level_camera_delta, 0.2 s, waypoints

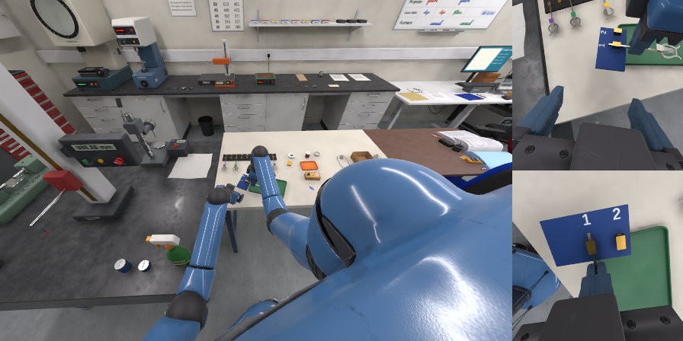R -14 713 617, -14 99 6, 33 -1 95, 2. L -115 658 511, 8 73 68, 91 22 -35, 94. Camera 794, 0 70 71, 100 0 0

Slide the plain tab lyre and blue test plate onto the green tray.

R539506525497497492498 L501495493500500500500
